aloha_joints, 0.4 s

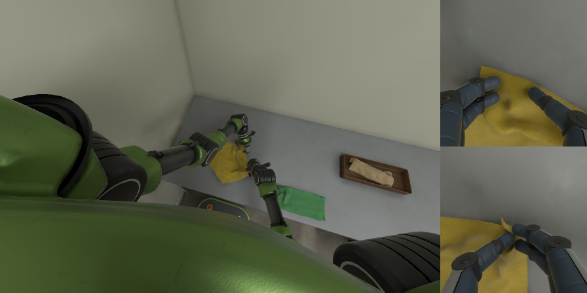R joints -25 -19 101 7 -38 165, 383 -75 853, 9 0 -100, -82 -57 -7, 0, tips 0 -7 146, 12 7 148, -12 7 147. L joints -17 30 35 37 -84 58, 530 14 817, 0 0 -100, -63 -78 0, 35, tips 0 27 145, 12 -25 146, -12 -25 146. Torso joints 782. Base. Head 18 66. Camera 89 18 1764, 39 13 -91, 30 -95 0
[-0.300, 0.524, 0.616, 0.643, -1.464, 1.013, 0.28, 0.000, 0.027, 0.145, 0.012, -0.025, 0.146, -0.012, -0.025, 0.146, -0.443, -0.329, 1.756, 0.126, -0.663, 2.884, 0.00, 0.000, -0.007, 0.146, 0.012, 0.007, 0.148, -0.012, 0.007, 0.147, 0.782, 0.000, 0.000, 0.000, 0.310, 1.145]

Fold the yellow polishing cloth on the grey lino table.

[-0.299, 0.538, 0.578, 0.646, -1.449, 0.999, 0.24, 0.000, 0.022, 0.145, 0.012, -0.021, 0.146, -0.012, -0.021, 0.146, -0.440, -0.325, 1.754, 0.129, -0.666, 2.880, 0.00, 0.000, 0.003, 0.141, 0.012, -0.004, 0.143, -0.012, 0.001, 0.144, 0.781, 0.000, 0.000, 0.000, 0.310, 1.145]
